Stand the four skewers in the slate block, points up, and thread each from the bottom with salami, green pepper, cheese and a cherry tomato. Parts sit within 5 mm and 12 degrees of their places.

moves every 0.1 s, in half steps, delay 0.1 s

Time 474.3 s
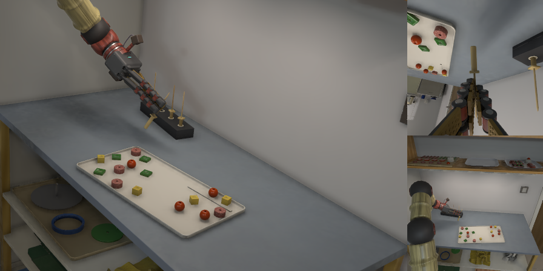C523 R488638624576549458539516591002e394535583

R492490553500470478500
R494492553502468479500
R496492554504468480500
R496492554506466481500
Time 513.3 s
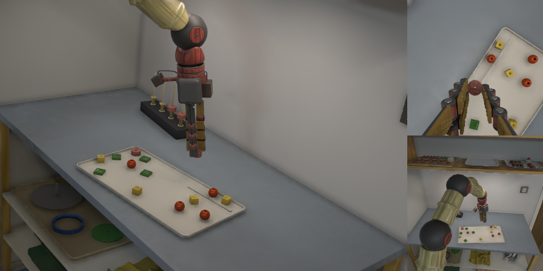C523 R512642574516599498488500401024e418519538

R447484595502488501500
R449482596502488501500
R451480597502488501500
R455480596502488501500
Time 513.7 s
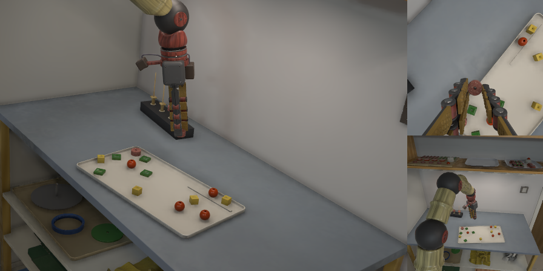C523 R501639595516599499497500400024e412518546

R457480597499488502500
R461478598500488500500
R464476602502488501500
R466474601502488501500
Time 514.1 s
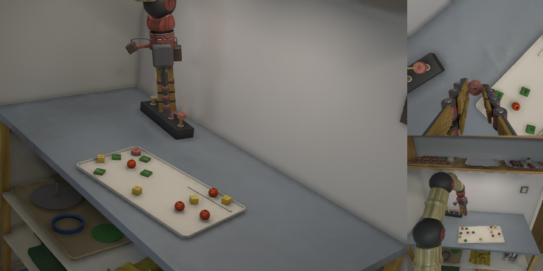C523 R492635616515599500506499400024e409520556

R472474603502488501500
R476474603502486501500
R481472602502486501500
R487468603503486499500
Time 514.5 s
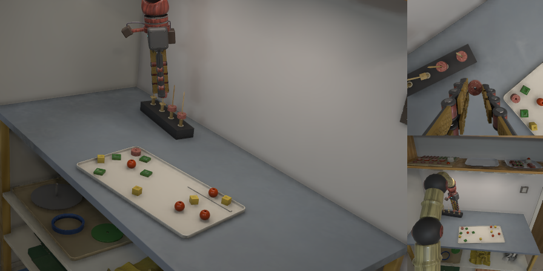C523 R487630639515599501516499401024e408525566

R492466602503486499500
R497466600502486501500
R502470587502488501500
R505476569503490499500
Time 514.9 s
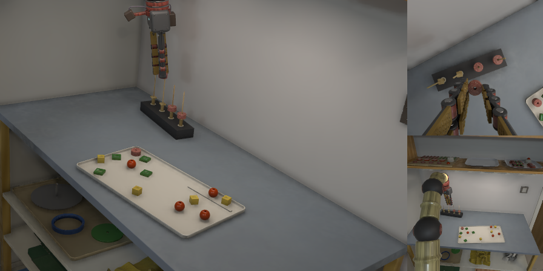C523 R487624661514599503525499403024e410536578

R504480545503494499500
R502484527501496498500
hold
R500496500
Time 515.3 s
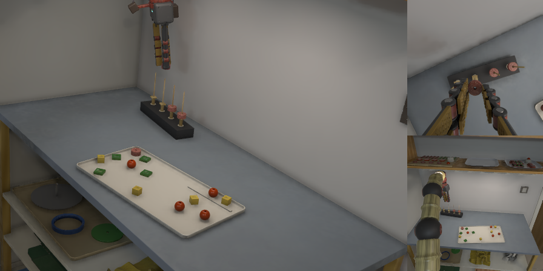C523 R488622668515599504529499404024e412542583

hold
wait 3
R500496496
hold
hold
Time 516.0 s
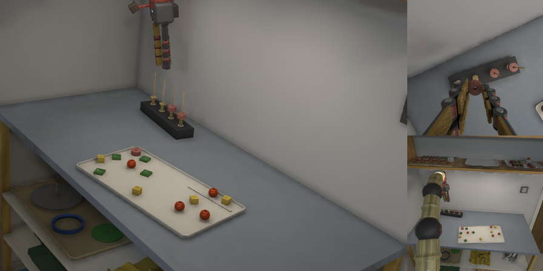C523 R488622668515599504529499404024e412542583

hold
R498504495
R498514495
R500524496
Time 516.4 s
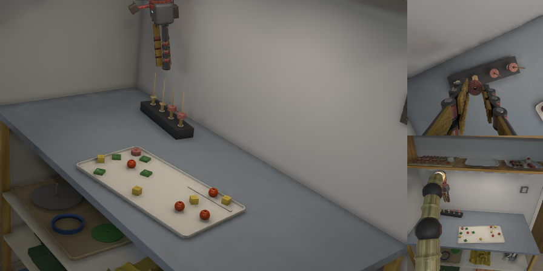C523 R488623668515599504528499404024e412542583

R499528497
R497526497
R497520497
R499518497
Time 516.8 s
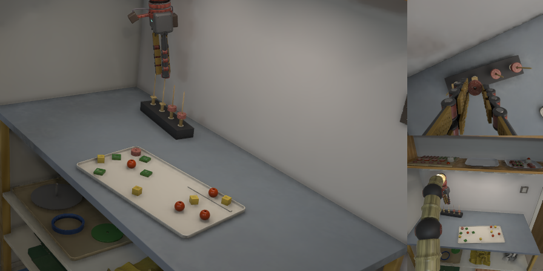C523 R488630668515599504528499404024e412543583

R499522497
R499538497
R497558497
R497570497
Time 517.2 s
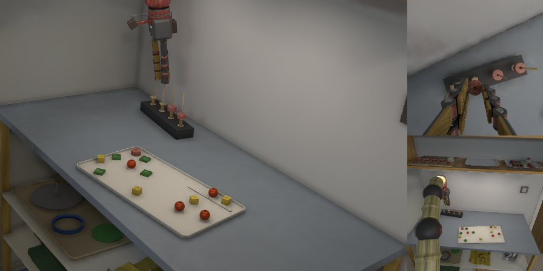C523 R488636668515599504528500404024e413546584

R497570497
R498560495
R498546495
R498534495
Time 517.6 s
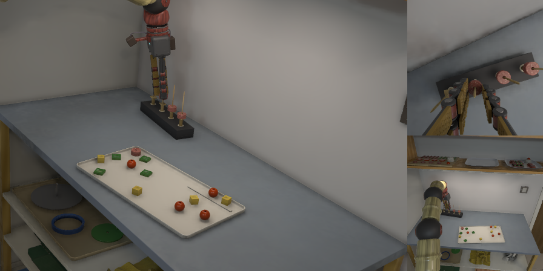C523 R488647668515599504529500404024e414550586

R498526495500500500512
R498512495
R498502495
R498498495
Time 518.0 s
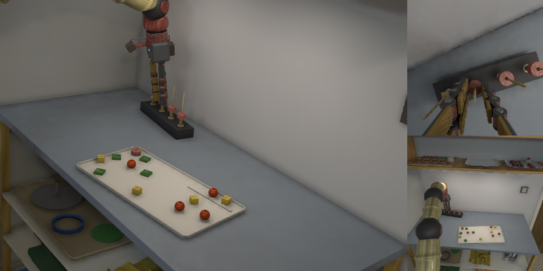C523 R488650668515599504529500404026e414551586

R497492497
R499486497
hold
hold
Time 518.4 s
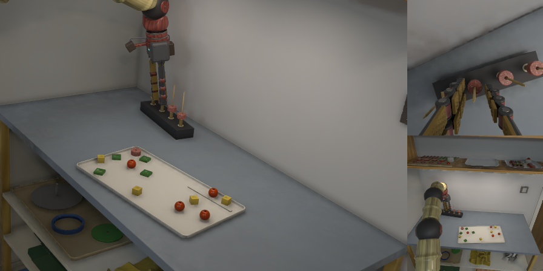C523 R488649668515599504529500404036e414550586

hold
R497488497
R491478494
R474470490
R457472485
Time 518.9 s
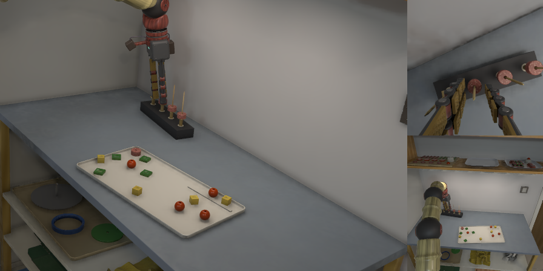C523 R487647667515599504529500404036e412546584

R445474482
R442476479
R454482471499494502500
R469488460497488503496
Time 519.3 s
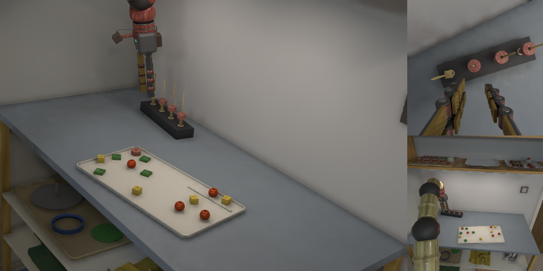C523 R475642664516599504529500404036e405536580

R485496436494482504500
R494502413494476504500
R504504398494476504500
R512506393494476504500
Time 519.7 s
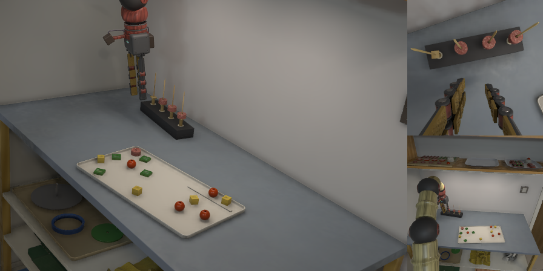C523 R473643649513599503543498410035e404527571

R517508393494476504500
R519512393494474504500
R518510395494472504500
R519510393494472504500
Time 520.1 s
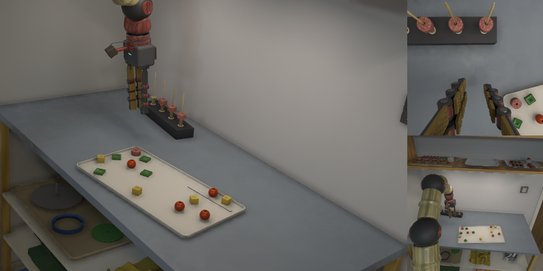C523 R476645627509600502559496420032e406521560

R519508393496472505500
R519510393496470505500
R519512393496470505500
R518512395496472505500
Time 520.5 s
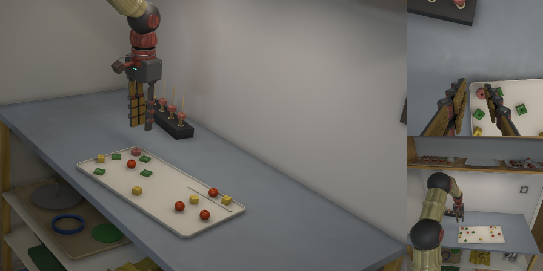C523 R480648604505600501576497435032e408518549

R518510395496472505500
R518508400498472506500
R516506412499476504500
R512506427499480502500
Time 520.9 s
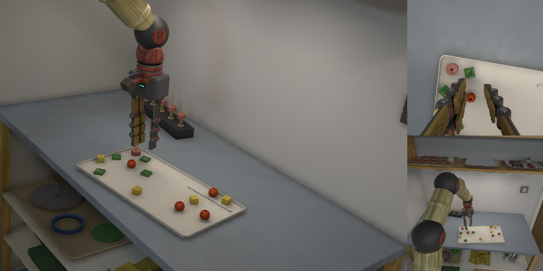C523 R484651583501600501587500452032e411517540

R507504451497486501500
R504502469497492501500
R503498486
hold
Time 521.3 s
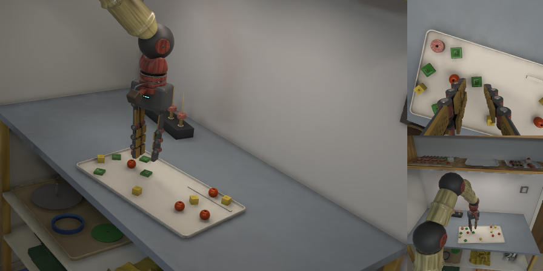C523 R486653573500600500592500460032e413516537

hold
hold
R498508499
R500520500
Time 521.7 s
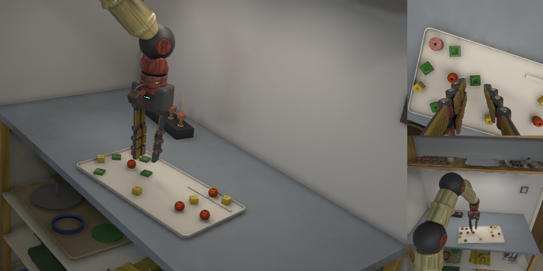C523 R486652573500600500591500460032e413517538

R500534500
R502540501
R498536499500498500500
R498524499
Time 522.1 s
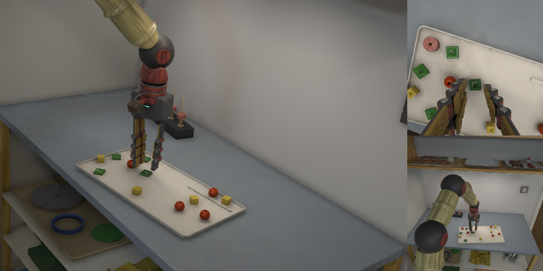C523 R486661574499600500592500460032e417521540

R499510497
hold
R499496497
R498498499500500500484
